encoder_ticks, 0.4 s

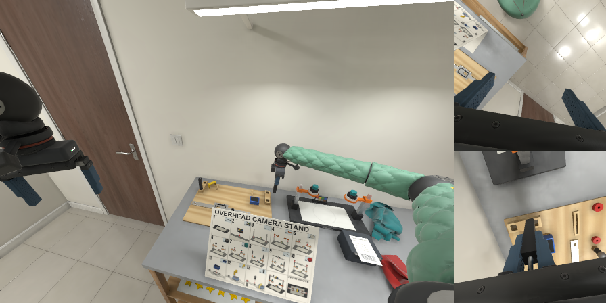R joints 59 69 -68 102 77 -84 -29, 724 -511 188, 0 0 -100, -87 49 0, 17. L joints 107 64 -82 136 -68 100 -106, 499 252 538, 0 0 -100, 0 100 0, 110. Torso joints 863. Base. Camera 149 -28 797, 83 -25 -50, -29 -96 0
2715,2832,1272,3204,2928,1089,1716,17,3267,2781,1114,3599,1274,3190,847,110,863,0,0,2048

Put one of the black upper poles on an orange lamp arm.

2722,2903,1303,3194,2973,1072,1636,1,3266,2781,1114,3598,1274,3190,846,110,863,0,0,2048
